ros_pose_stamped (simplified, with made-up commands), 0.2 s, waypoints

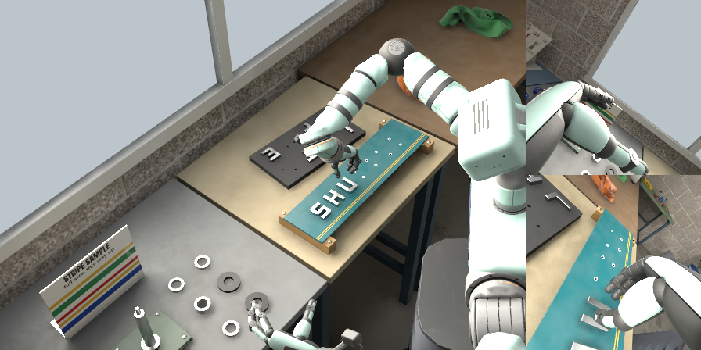R 418 -278 89, 0 0 -100, -68 -73 0, 25, tips 13 20 104, 17 58 105, 4 57 105. L 433 331 371, 28 -95 -16, -96 -28 -4, 81, tips 13 10 103, 18 -89 104, 3 -89 105. Base. Camera 266 885 1292, 22 -66 -72, -97 -24 -7
right_pose: {position: {x: 0.4177, y: -0.2780, z: 0.0889}, orientation: {x: 0.931, y: -0.365, z: 0.000, w: 0.000}}
right_gripper: {position: 0.0250}
right_thumb: {thumb_x: 0.0126, thumb_y: 0.0201, thumb_z: 0.1044}
right_index: {index_x: 0.0174, index_y: 0.0580, index_z: 0.1054}
right_middle: {middle_x: 0.0035, middle_y: 0.0574, middle_z: 0.1054}
left_pose: {position: {x: 0.4331, y: 0.3311, z: 0.3712}, orientation: {x: 0.602, y: -0.466, z: 0.527, w: 0.378}}
left_gripper: {position: 0.0806}
left_thumb: {thumb_x: 0.0127, thumb_y: 0.0103, thumb_z: 0.1033}
left_index: {index_x: 0.0178, index_y: -0.0890, index_z: 0.1043}
left_middle: {middle_x: 0.0034, middle_y: -0.0895, middle_z: 0.1053}
base: {forward: 0.0000, left: 0.0000, turn_left: 0.000}

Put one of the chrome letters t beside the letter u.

right_pose: {position: {x: 0.4453, y: -0.3034, z: 0.0888}, orientation: {x: 0.761, y: -0.649, z: -0.001, w: 0.002}}
right_gripper: {position: 0.0201}
right_thumb: {thumb_x: 0.0126, thumb_y: 0.0221, thumb_z: 0.1040}
right_index: {index_x: 0.0182, index_y: 0.0559, index_z: 0.1052}
right_middle: {middle_x: 0.0035, middle_y: 0.0557, middle_z: 0.1053}
left_pose: {position: {x: 0.4341, y: 0.3308, z: 0.3704}, orientation: {x: 0.603, y: -0.466, z: 0.526, w: 0.377}}
base: {forward: 0.0001, left: 0.0004, turn_left: 0.000}
